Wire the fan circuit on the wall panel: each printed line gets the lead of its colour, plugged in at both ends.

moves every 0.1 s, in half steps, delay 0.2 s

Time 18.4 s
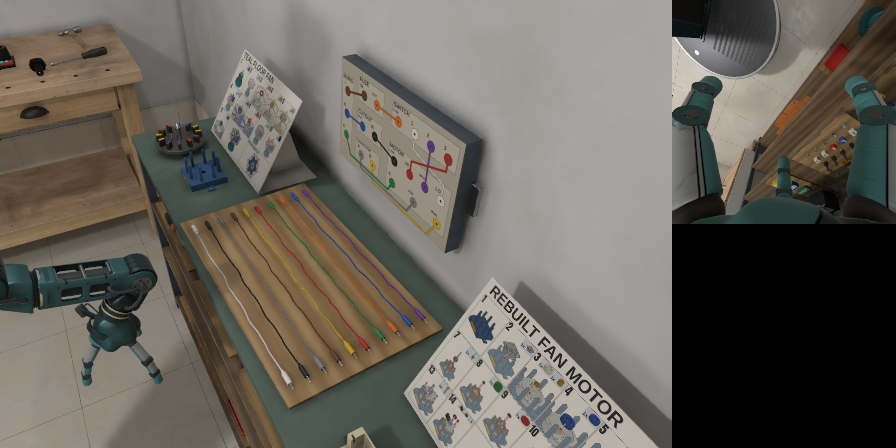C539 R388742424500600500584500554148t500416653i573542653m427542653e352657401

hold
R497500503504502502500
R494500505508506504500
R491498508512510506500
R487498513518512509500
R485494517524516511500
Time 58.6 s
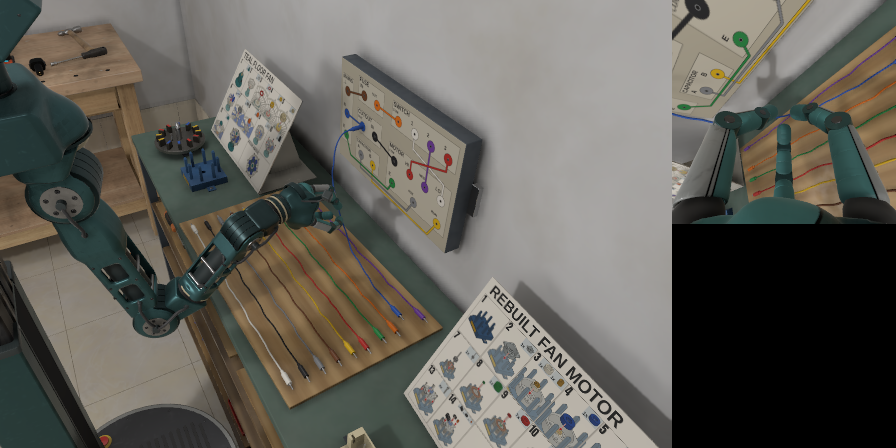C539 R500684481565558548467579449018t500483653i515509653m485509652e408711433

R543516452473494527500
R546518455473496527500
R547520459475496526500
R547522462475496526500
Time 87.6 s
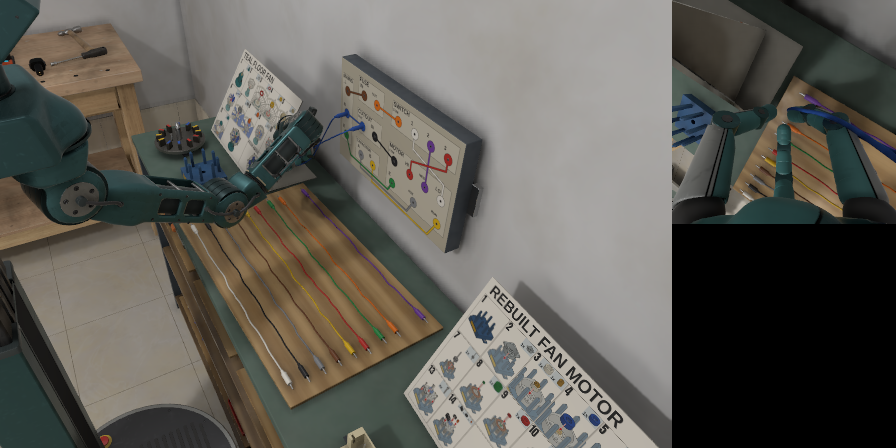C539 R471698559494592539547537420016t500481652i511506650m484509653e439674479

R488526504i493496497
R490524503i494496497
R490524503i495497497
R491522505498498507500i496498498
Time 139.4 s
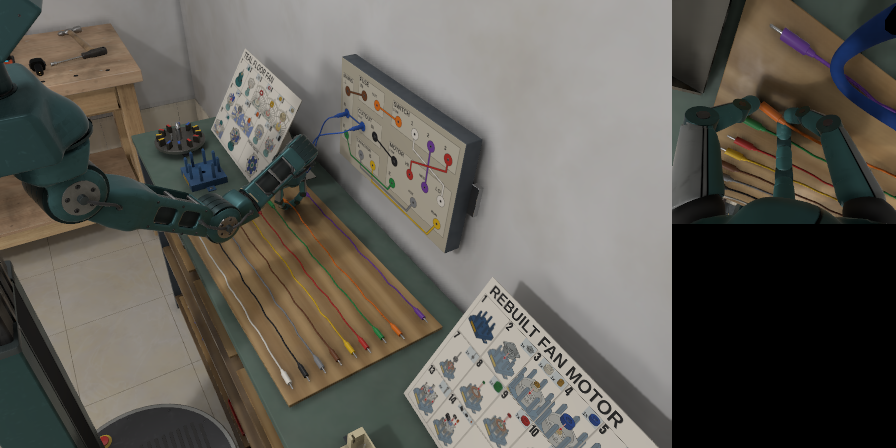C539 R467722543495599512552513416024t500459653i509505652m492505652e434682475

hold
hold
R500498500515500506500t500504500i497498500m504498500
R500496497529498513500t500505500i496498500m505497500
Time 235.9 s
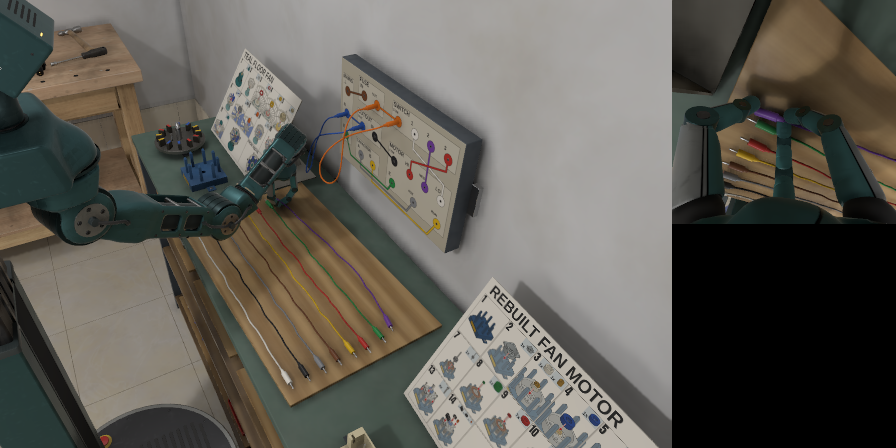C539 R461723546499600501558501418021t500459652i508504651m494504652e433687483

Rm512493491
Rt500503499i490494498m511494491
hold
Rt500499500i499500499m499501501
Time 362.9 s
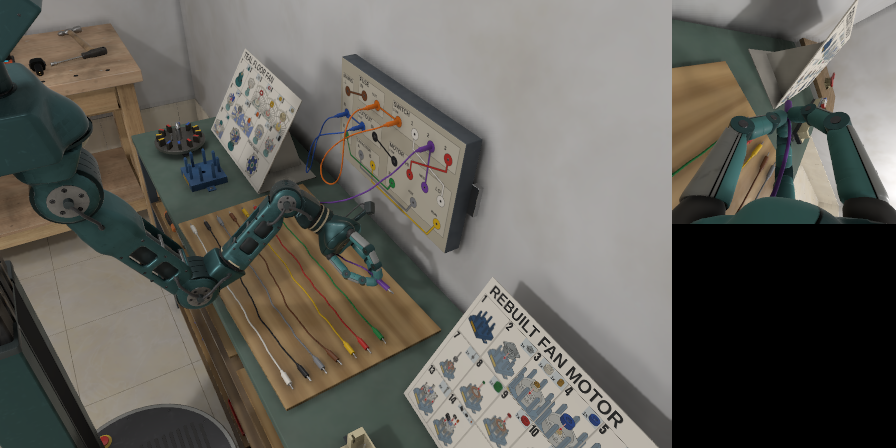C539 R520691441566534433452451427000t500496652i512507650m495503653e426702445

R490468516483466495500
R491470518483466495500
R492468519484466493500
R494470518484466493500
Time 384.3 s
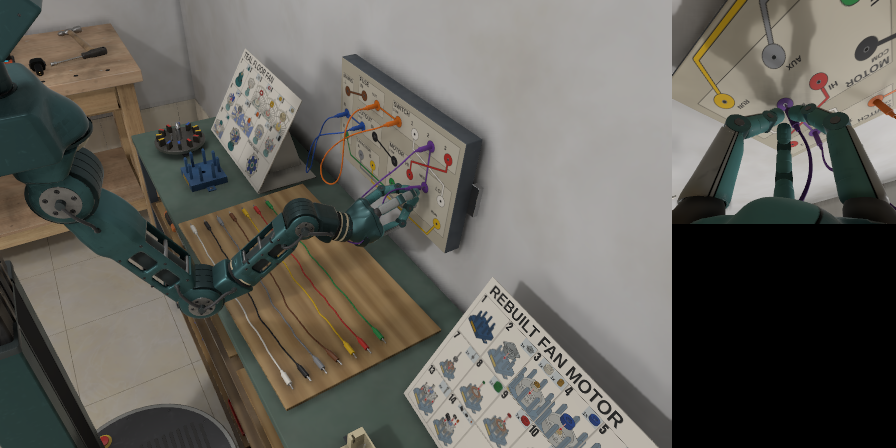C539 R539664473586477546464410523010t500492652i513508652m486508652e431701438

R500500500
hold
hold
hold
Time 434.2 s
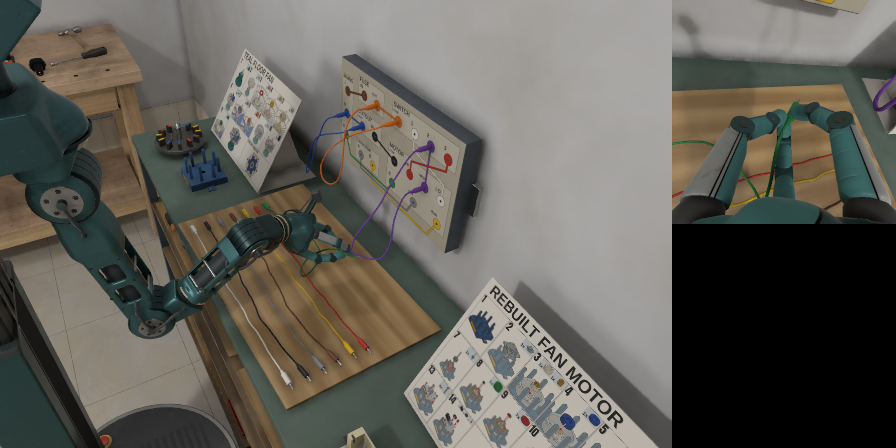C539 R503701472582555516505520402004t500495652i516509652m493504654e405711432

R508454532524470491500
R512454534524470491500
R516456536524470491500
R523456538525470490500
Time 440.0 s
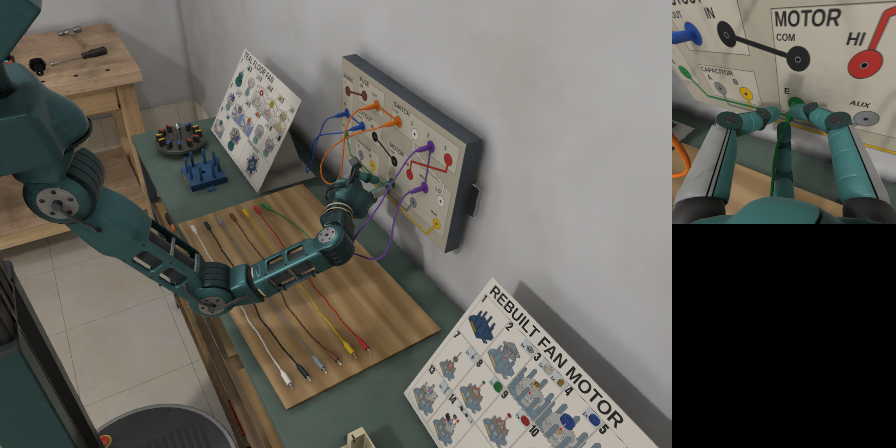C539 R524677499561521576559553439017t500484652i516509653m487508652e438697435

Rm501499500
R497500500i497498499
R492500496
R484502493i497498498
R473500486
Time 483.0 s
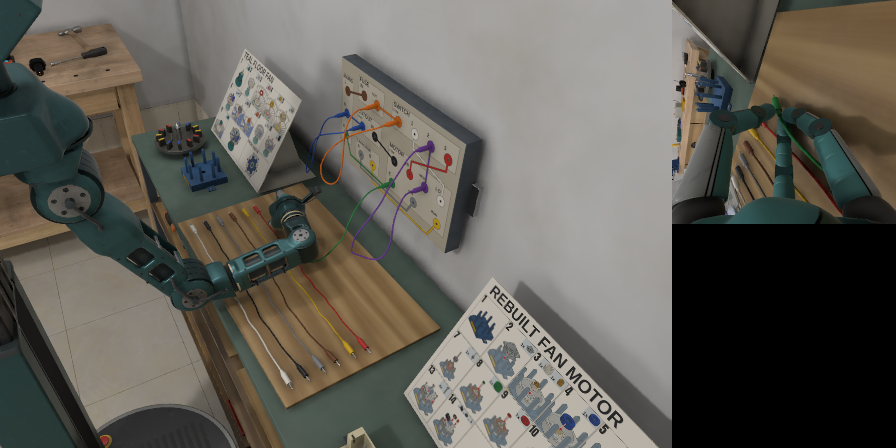C539 R464721529474559577519581444006t500480652i506503656m493504656e423704445

Rt500505500
R499496498t500505500
R496488498t500505500
R493478495t500505500
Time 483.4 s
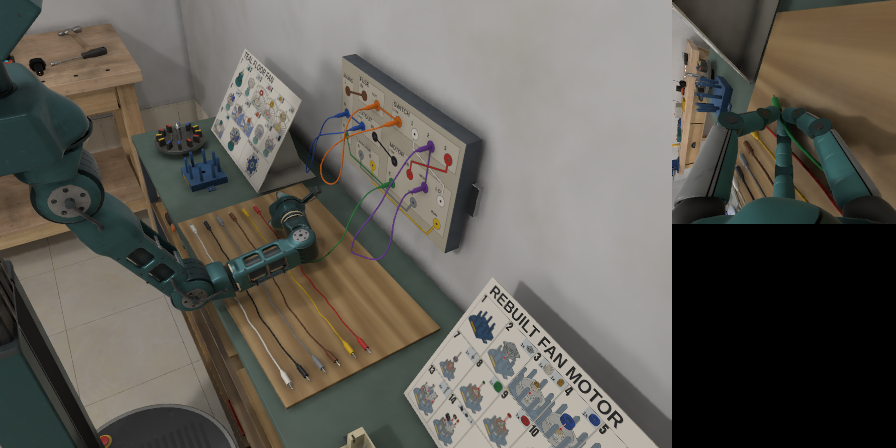C539 R464721529474559577519581444002t500486652i506503656m493504656e423704445

R491468495t500501499i493496496m507496496
R492472496t500505497i488493493m513493493
R496486498t500507497i487492492m514492492
hold
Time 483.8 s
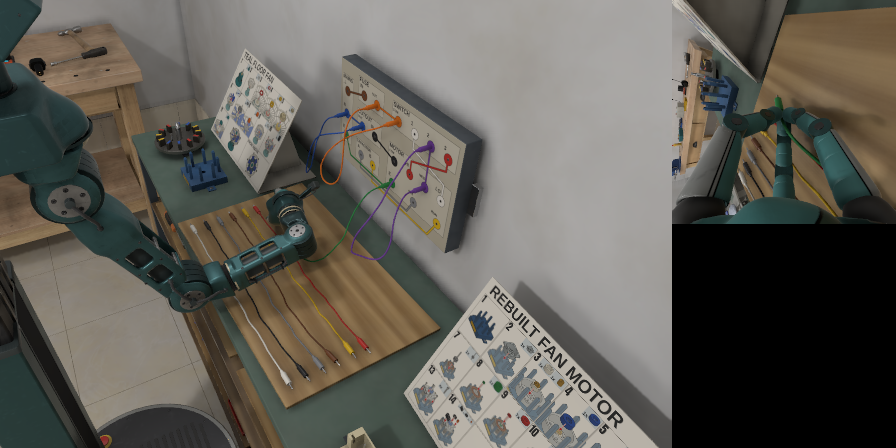C539 R462716528475559577519581444000t500488653i505503655m494504656e422704444

Rt500506497
R500500500
hold
hold
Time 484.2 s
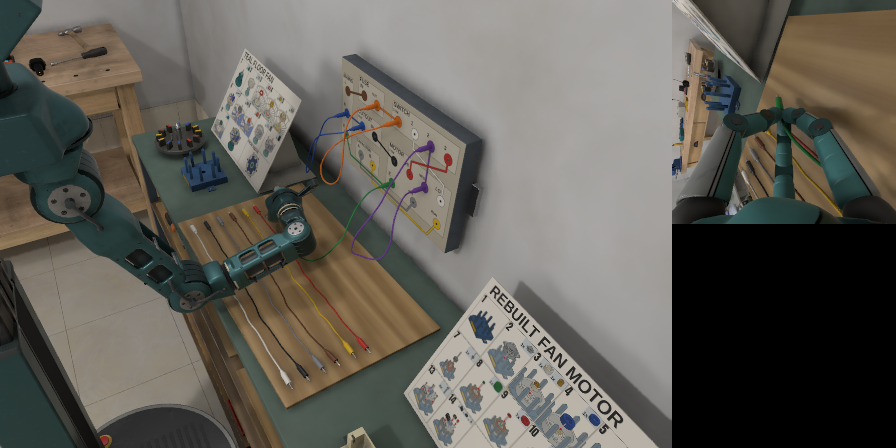C539 R462715528474559577519581444000t500489653i505503655m494504655e422704444

hold
hold
R499486498499504496500
R497474497500510490500
R499464498500514484500
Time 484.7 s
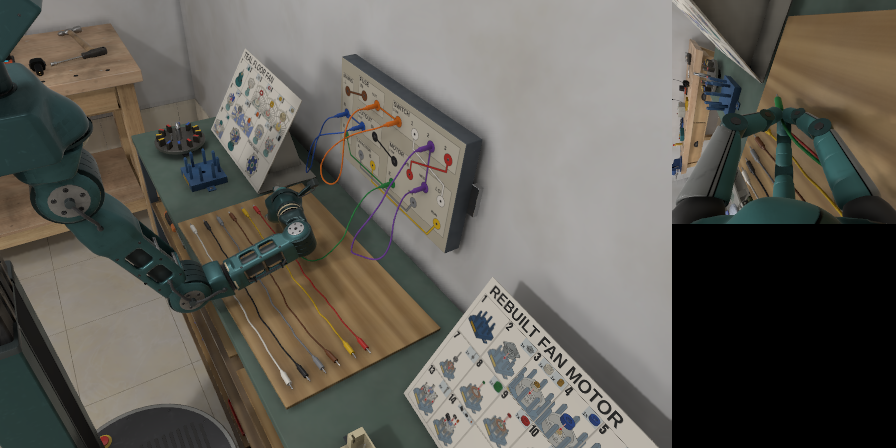C539 R462715528474559577519581444000t500489652i505503655m494504655e422704444

R504460499499518480500
R510458500500522474500
R514458499500526472500
R517460496500526472500
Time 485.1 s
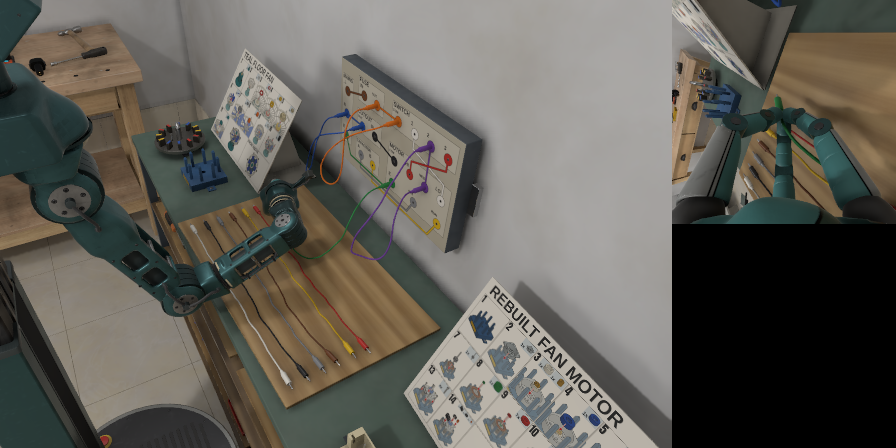C539 R463708527488562578521578441000t500489652i505503655m494504655e418706443

R519462495500526472500
R519464495500526472500
R519464498499526470500
R518466501499526470500
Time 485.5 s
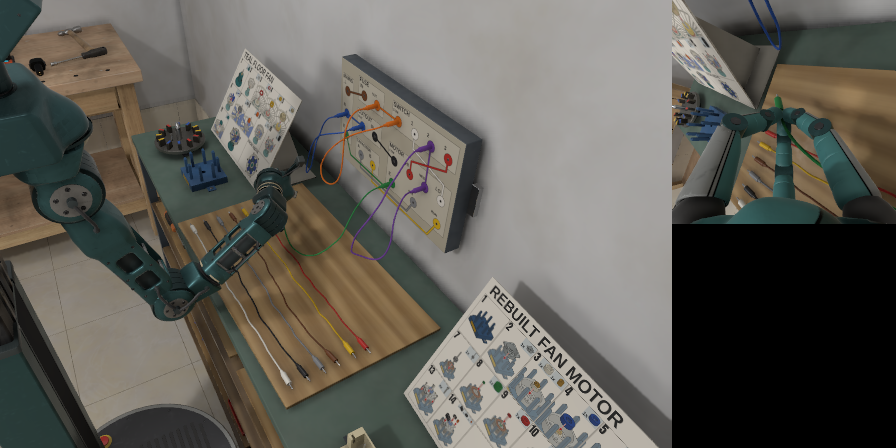C539 R467700527515562577526573436000t500489652i505503655m494504655e412708442

R517464505500526469500
R516464507500526469500
R516464510500526472500
R514464514500526472500
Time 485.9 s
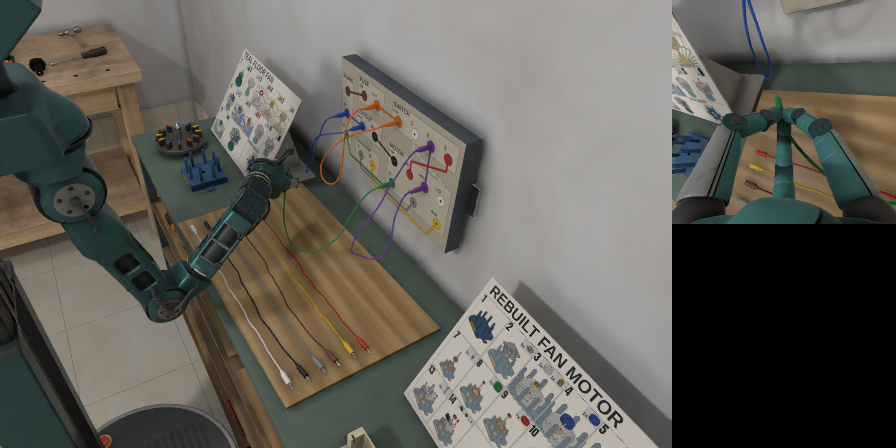C539 R472692526543556571528566430000t500489652i505503655m494503655e408709442

R514464517499526470500
R515462519499526470500
R518462522499526470500
R520464525499526470500
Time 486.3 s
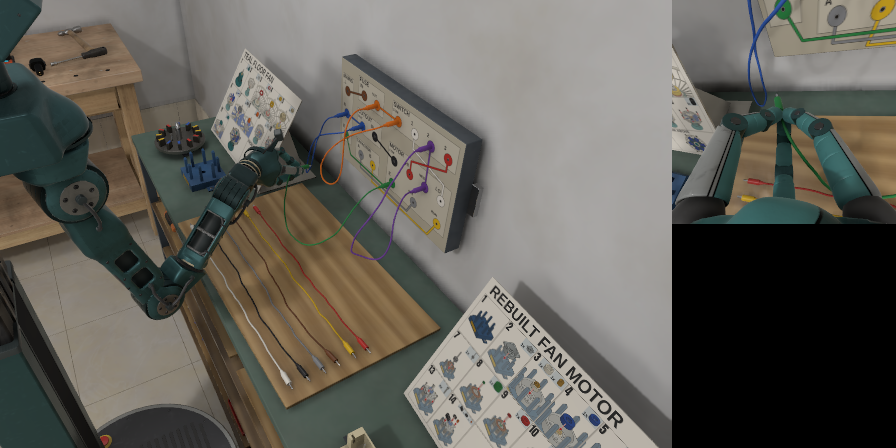C539 R476684529566545560528559425000t500489652i505503655m494503655e405709444

R523464528500526472500
R528468529500524474500
R532474530500520477500
R531484526499514483500
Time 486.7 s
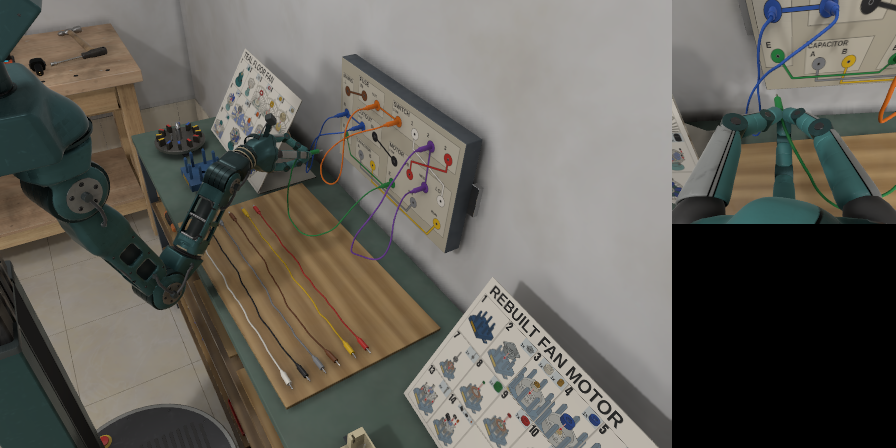C539 R481676533584530545525553419000t500489652i505503655m494503655e405708451

R528490521500510487500
R517494512
hold
hold
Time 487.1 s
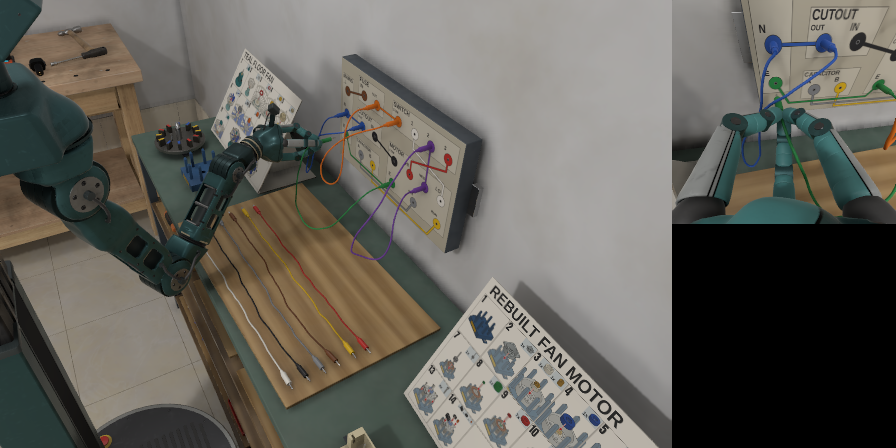C539 R487672538592519535522549416000t500489652i505503655m494503655e408705457

hold
hold
hold
hold
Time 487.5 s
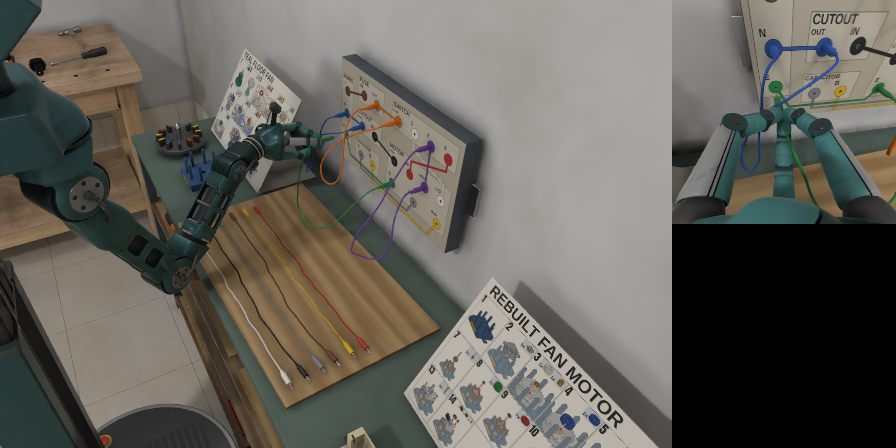C539 R488671539592518534522549416000t500489652i505503655m494503655e408705458

hold
hold
hold
hold
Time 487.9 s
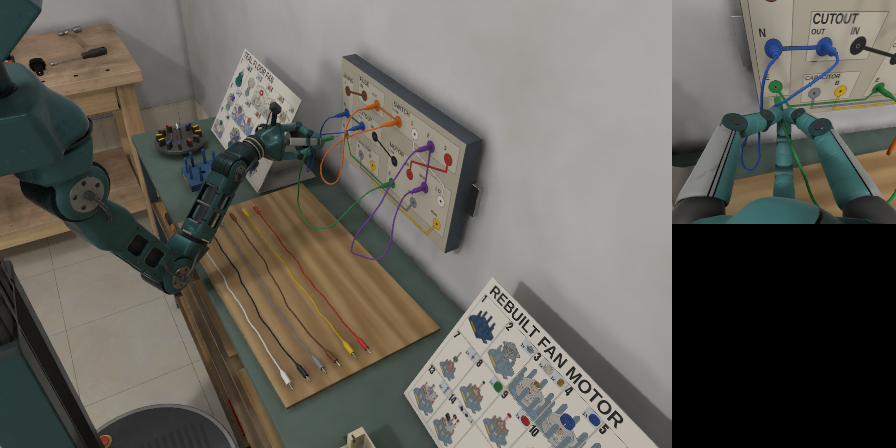C539 R488671539592518535522549416000t500489652i505503655m494503655e408705458

hold
hold
hold
hold
hold
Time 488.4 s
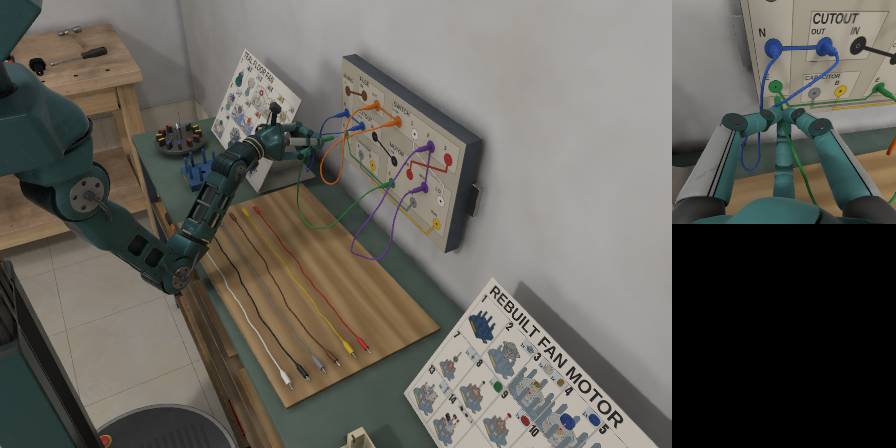C539 R488671539592518535522549416000t500489652i505503655m494503655e408705458

R513500507500500497500
R524498514
R524498514
R518500509
R512502506
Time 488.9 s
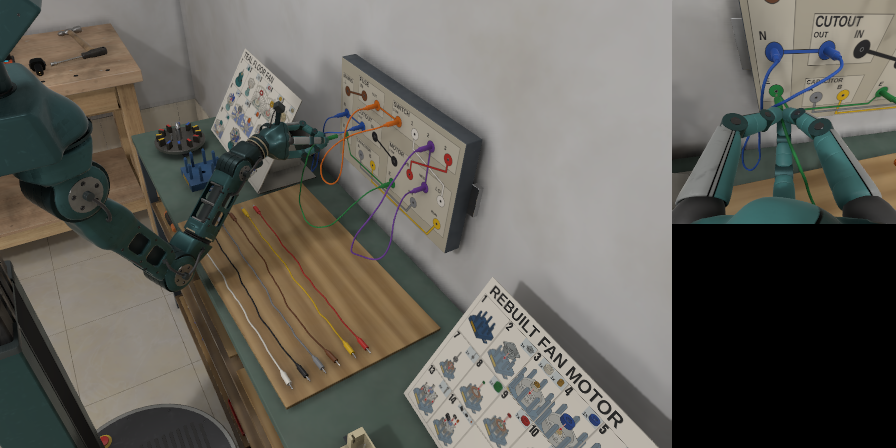C539 R491671541592517534523549416000t500489652i505503655m494503655e410704459

R509504505
R507502505
R509500505
hold
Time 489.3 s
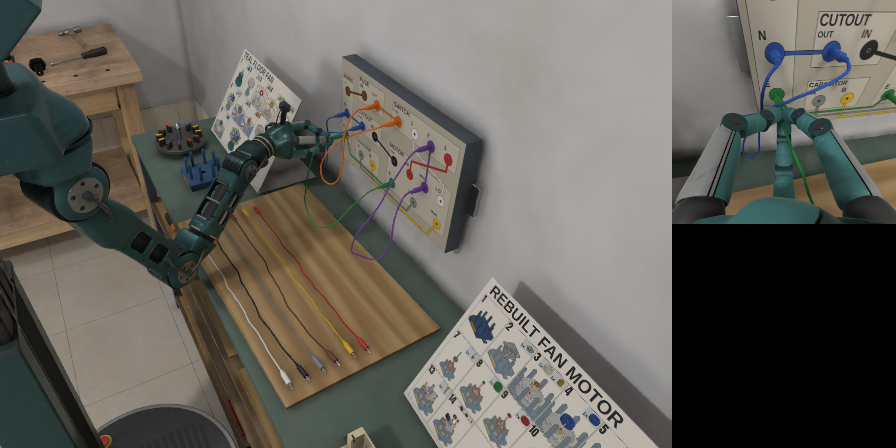C539 R494672542592517535523549416000t500489652i505503655m494503655e411703460

R504500502
R504500502
hold
R504500502
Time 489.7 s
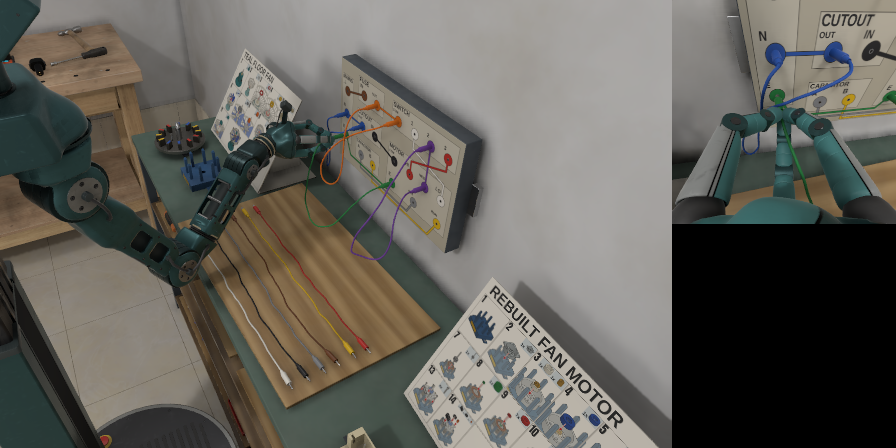C539 R494672542592517535523549416000t500489652i505503655m494503655e412703461

hold
hold
hold
hold
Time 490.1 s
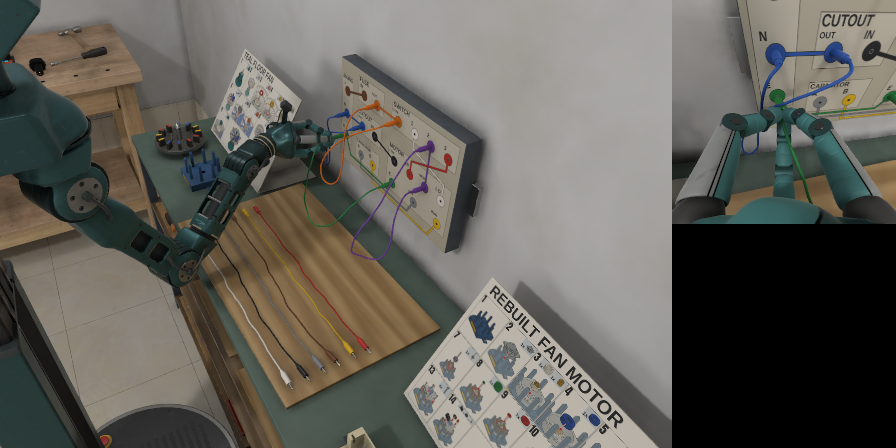C539 R494671542592517535523549416000t500489652i505503655m494503655e412703461

hold
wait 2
R508502504
R512502506
R512502506
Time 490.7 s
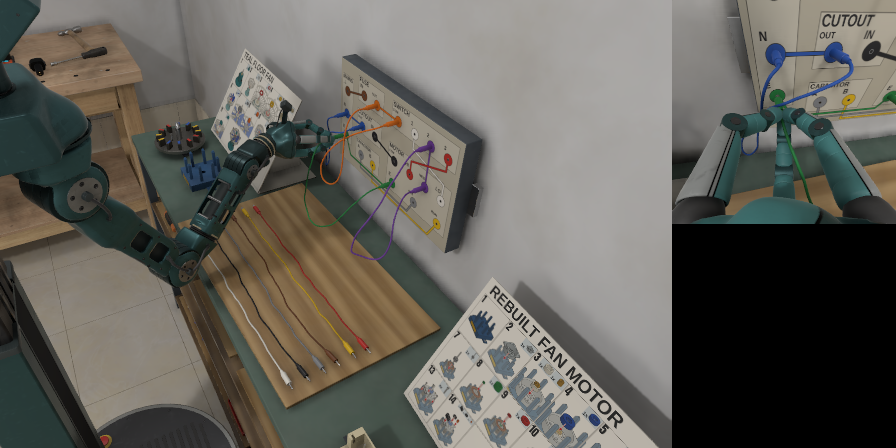C539 R494671543592517535523549416000t500489652i505503655m494503655e412703461

R512502506
R512502506
R516500507
R520502509500502500500
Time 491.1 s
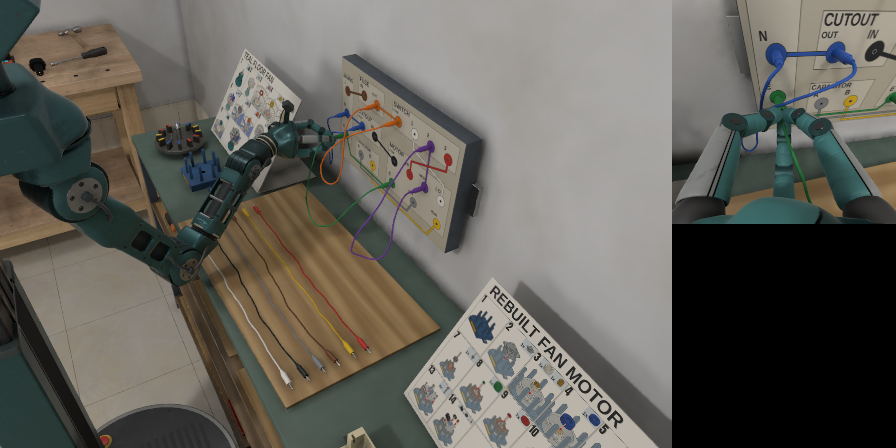C539 R495672543592517535523549416000t500489652i505503655m494503655e413702461

R524504511
R529506513
R531506513
R530504515t500507498i487493492m514492492
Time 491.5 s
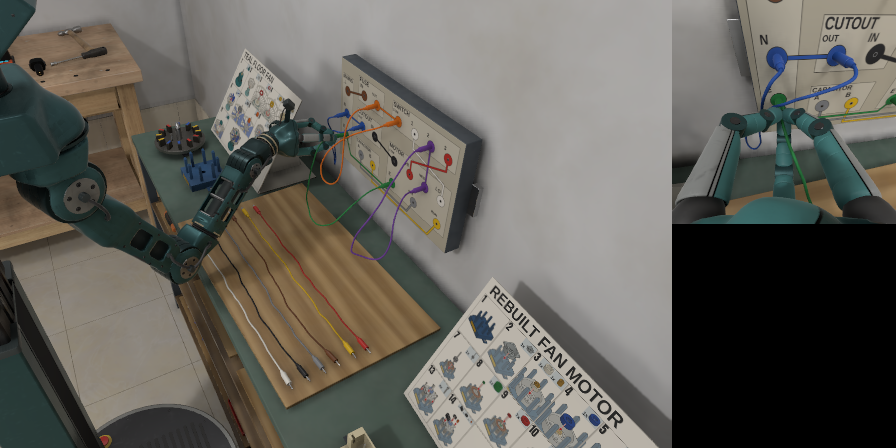C539 R496671544592516534523549416000t500489652i505503655m494503655e413701462

R526504513
R527504514
Rt500508497i485491491m516491490
Rt500509496i484491490m518490489
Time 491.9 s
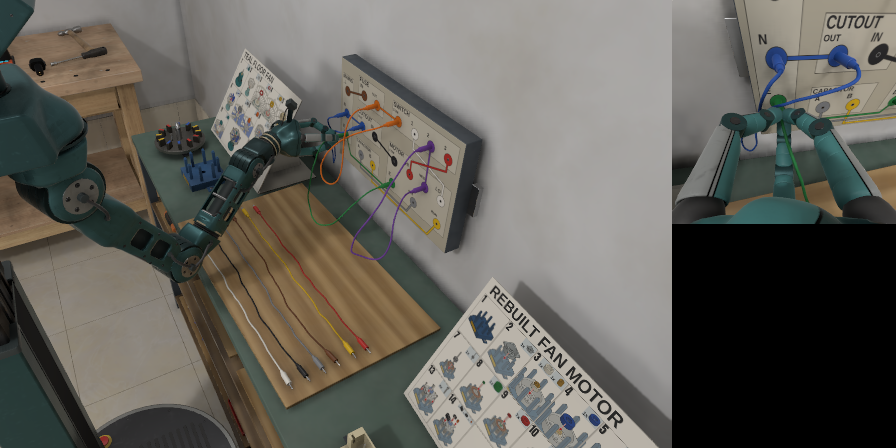C539 R497671544592517534522549416000t500489652i505503655m494504655e414701463

Rt500510496i483490489m519489488
Rt500511495i482490488m520489487
Ri481489487m521488486
Rt500512494i480488486m522487485
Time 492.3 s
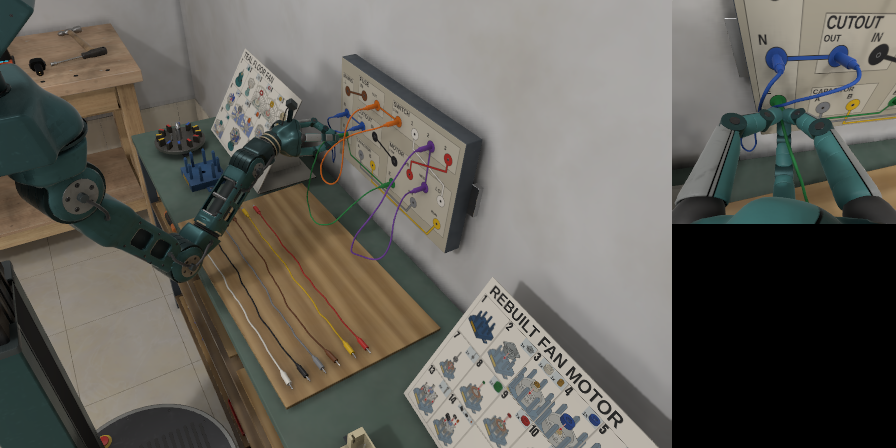C539 R498671544592517534522549416000t500489652i505503654m494504655e414701463

R524504511t500513494i479488485m523487484
R512504506t500514493i478487484m524486483
R500502500
R499502498t500516492i476486482m525485481
R499502498t500513494i479488485m523487484
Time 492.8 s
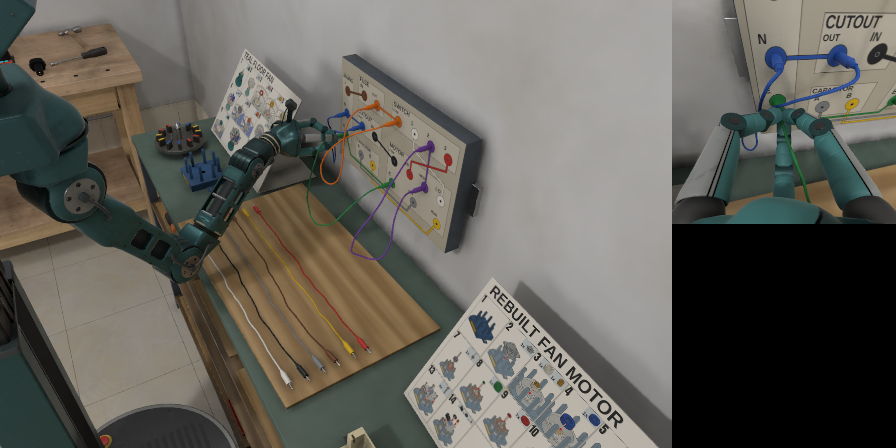C539 R497671544593517534522549416000t500489651i504502654m494503655e414701463

R499500498t500509497i484491490m518490489
Rt500506498i488493493m513492492
Ri488493493
hold
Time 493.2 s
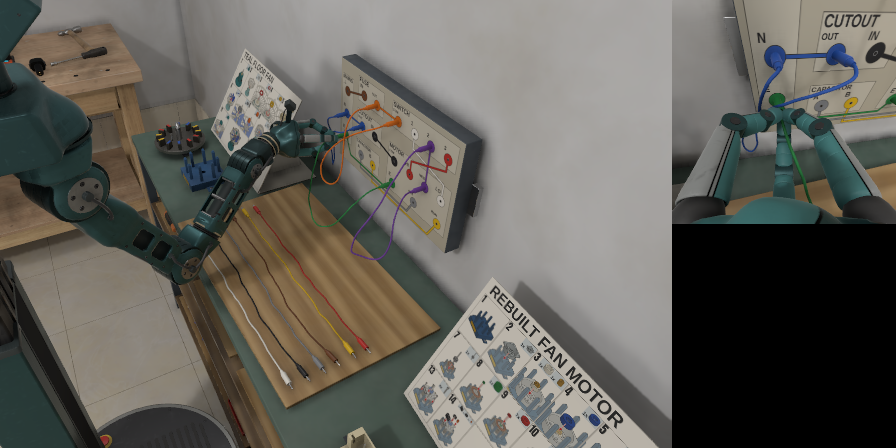C539 R497671543593517534522549416000t500489652i505503655m494503656e413702462

hold
Rt500505498i490494494m512493493
Rt500501499i497499496m504498495
Rt500496500i506504497m495503496
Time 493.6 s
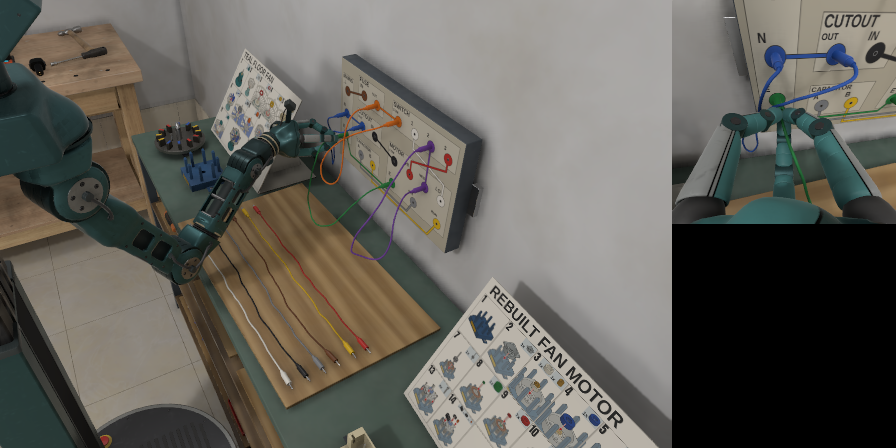C539 R497671543593517534522549416000t500489652i505503655m494504656e413702462

Rt500494500i509505498m492505497
Rt500494501i510506499m491505498
Ri506503500m494503500
Rt500499500
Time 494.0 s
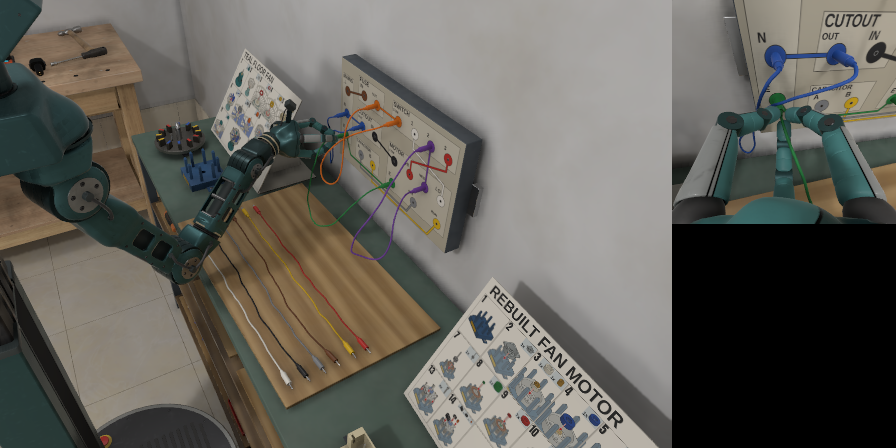C539 R497671544593517534522549416011t500485652i511506652m489506652e413702462

Rm500500501
hold
R497500500
R491500495
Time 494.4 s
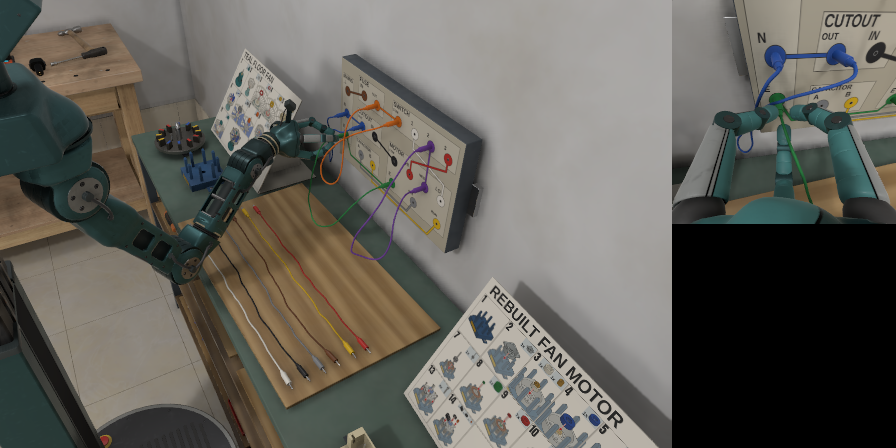C539 R497671544593517534522549416018t500483652i515508652m485509652e413702462

R484500490
R473500483
R462500479
R450500471
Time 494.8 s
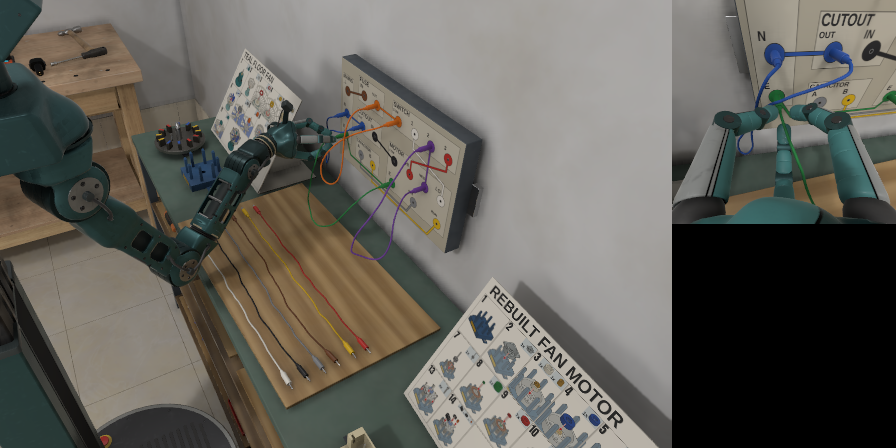C539 R494672542593517534522549416017t500483652i515508652m485508653e412703461

R440500464
R430500459
R422500455
R418500453
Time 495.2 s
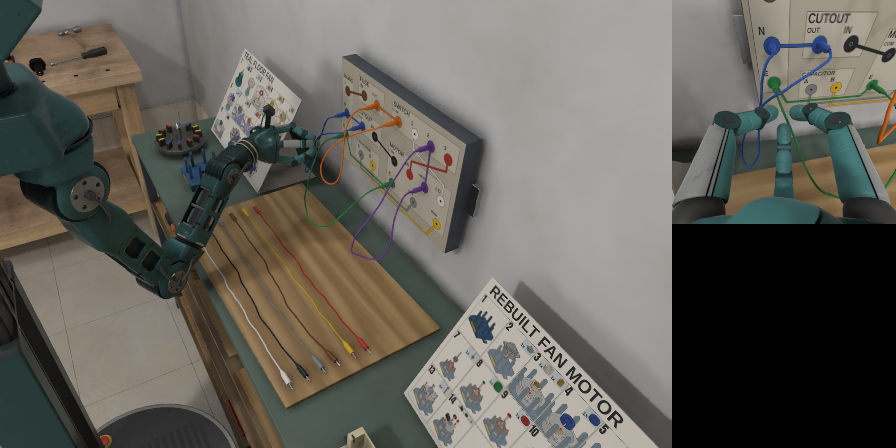C539 R483672536592517534522549416017t500483652i515508652m485508653e406706455

R420500452
R433510464495496507500
R452532488487492516500
R471546505479488522500
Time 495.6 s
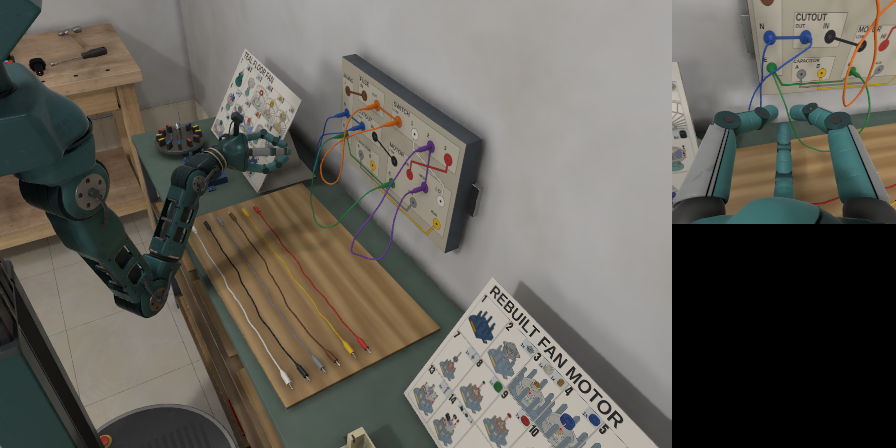C539 R466672527592517534522549416017t500483652i515508652m485508653e396711445

R482546512476484525500
R486538511475484526500
R488534510476484527500
R489530509476484527500
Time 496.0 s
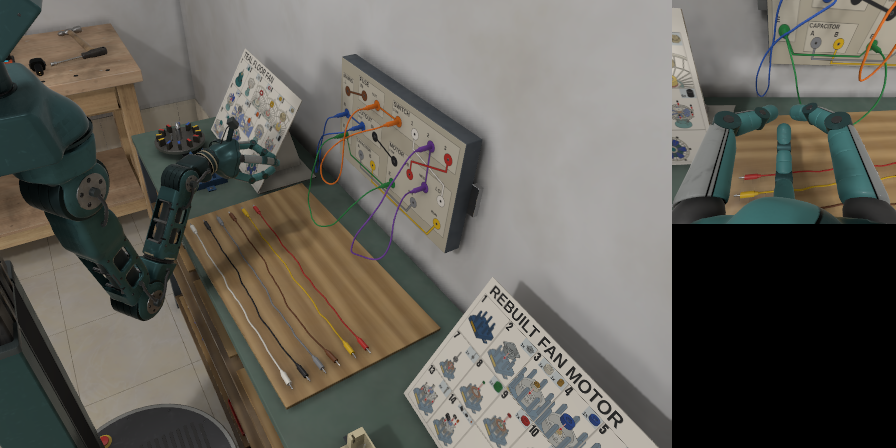C539 R459681528584537539523540411017t500483652i515508652m485508653e395711443

R489530509476484527500
R489530512476486527500
R489528512476486527500
R489526512475484526500
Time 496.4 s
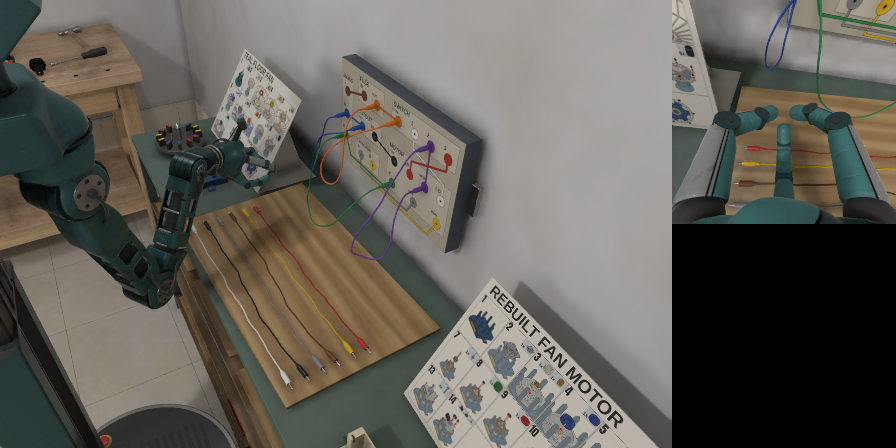C539 R456689530570559540527530408017t500483652i515508652m485508653e400709450

R490526510475484526500
R490528510477484526500
R490528510477486526500
R490526510476484527500
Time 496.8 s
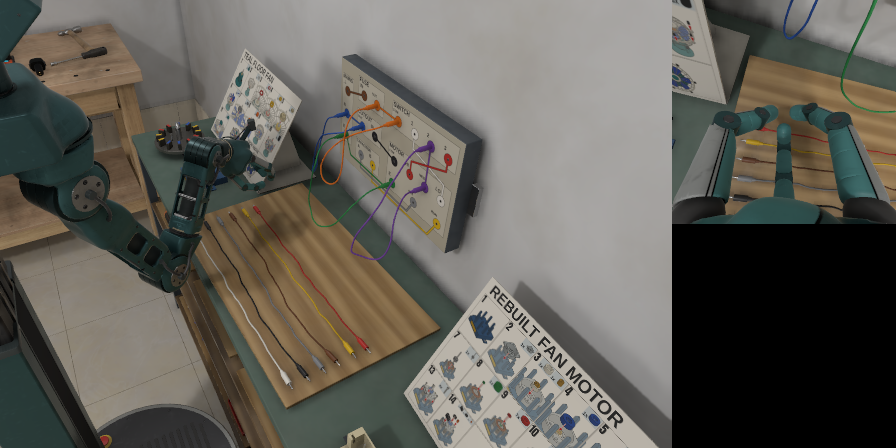C539 R454695532553577535532519407017t500483652i515508652m485508653e406705459

R490526510476484527500
R492528509476484527500
R492532509476486527500
R493532508477486526500
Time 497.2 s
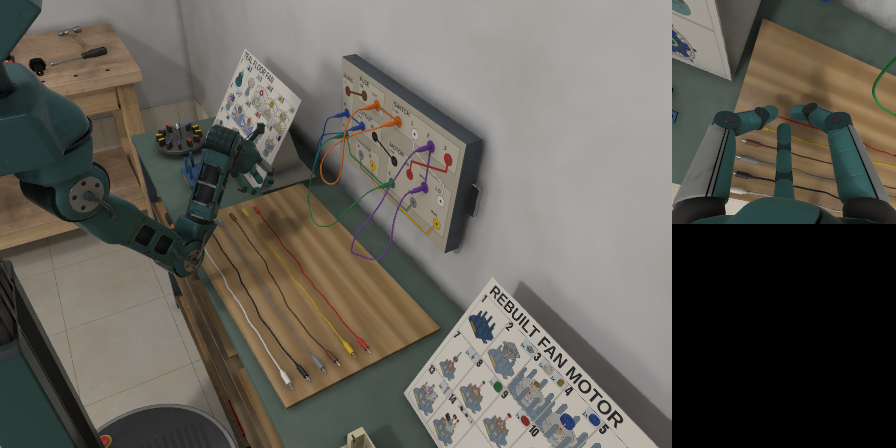C539 R451701534533591525540511409017t500483652i515508652m485508653e414700465

R493534508477484526500
R495534507478486523500
R497532505481488521500
R497530503485490517500
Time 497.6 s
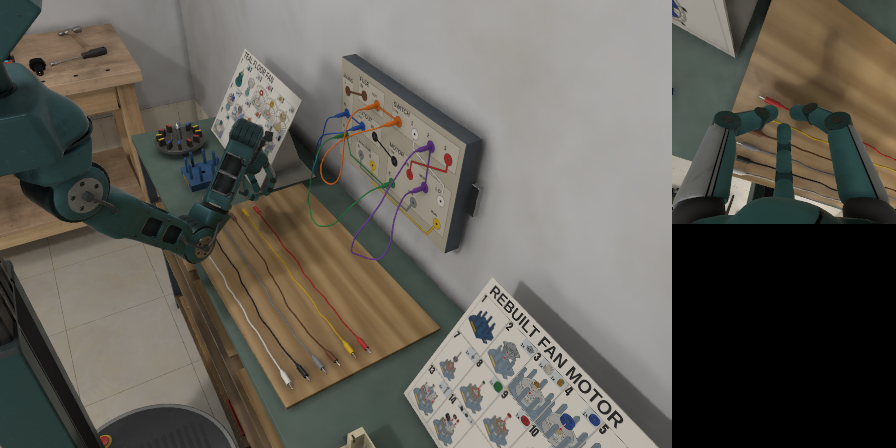C539 R449708535512599512548504413017t500483652i515508652m485508653e420694471

R498526501490492513500
R500518500493494508500
R500508500
hold
